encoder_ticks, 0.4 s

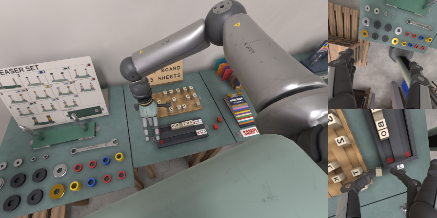R joints 94 18 -118 97 -72 7 11, 459 -123 883, -14 -14 -98, -91 40 8, 35, tips 0 -27 145, 23 102 129, 0 26 147, -23 102 129. L joints 11 129 -4 127 -71 35 -143, 348 445 1176, 0 0 -100, 0 -100 0, 126, tips 0 76 145, 23 -74 147, 0 -74 147, -23 -74 147. Torso joints 795. Base. Head -23 56. Camera 120 -26 1510, 51 -22 -83, -39 -92 0
3114,2254,704,3153,1225,2123,2170,35,0,-27,145,23,102,129,0,26,147,-23,102,129,2176,3516,2000,3490,1235,2450,422,126,0,76,145,23,-74,147,0,-74,147,-23,-74,147,795,0,0,2048,1786,2685

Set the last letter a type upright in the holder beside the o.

3125,2166,666,3053,1227,2197,2206,36,0,-28,145,23,102,129,0,26,147,-23,103,129,2176,3516,2001,3492,1235,2449,425,126,0,76,145,23,-74,147,0,-74,147,-23,-74,147,796,0,0,2048,1787,2685
